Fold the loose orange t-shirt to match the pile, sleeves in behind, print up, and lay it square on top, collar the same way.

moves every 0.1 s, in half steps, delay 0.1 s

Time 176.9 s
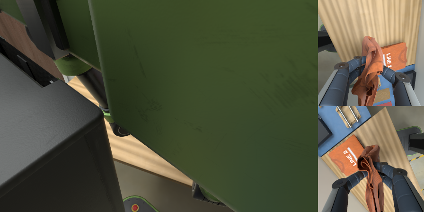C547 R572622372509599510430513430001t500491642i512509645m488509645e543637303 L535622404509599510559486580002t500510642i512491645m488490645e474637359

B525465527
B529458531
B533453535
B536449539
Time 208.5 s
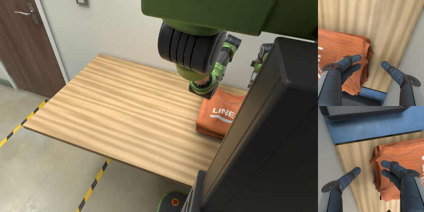C547 R643677467495599487462486409047t500468646i512531647m488532647e629628373 L597678482496599487524514596046t500532645i512469647m488469647e550627398

hold
hold
R500494496t500499500i500501500 L499494497t500501500i500499500m500499500
R500490496501498498500t500497500i500503500m500503500 L498490495500502500500t500503500i500496500m500496500
R499484491503498499500 L497484492t500503500
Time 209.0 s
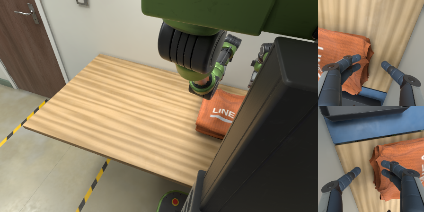C547 R643677467495599487462486409047t500467646i512532647m488532647e630628373 L597677482496599487524514596047t500533645i512469647m488469647e550628398

R499476487t500497500i500504500m500503500 L494476489503502499500t500504500i500496500m500496500
R497466481505500498500t500495500i500505500m500505500 L490466487t500505500i500495500m500495500
R496458477t500496500i500504500m500504500 L488458482505500498500
R496456473505500498500t500493500i500507500m500507500 L487454480505500498500t500507500i500493500m500493500
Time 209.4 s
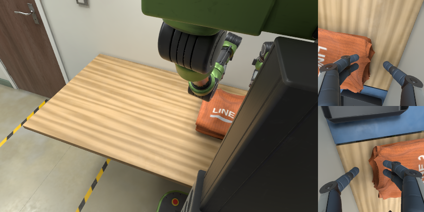C547 R643673465496599489462488408056t500463646i512536647m488536647e629629371 L596673480496599488525513596057t500538645i512464647m488463647e549629397

R496454473505500498500t500497500i500504500m500504500 L485454477505500498500t500504500i500496500m500496500
R497454471505500498500t500492500i500508500m500508500 L484452476505500498500t500508500i500492500m500492500
R495456468505500498500t500496500i500504500m500504500 L482454476505500498500t500504500i500496500m500496500
R495458468505500498500t500492500i500508500m500508500 L482456476505500498500t500507500i500492500m500492500
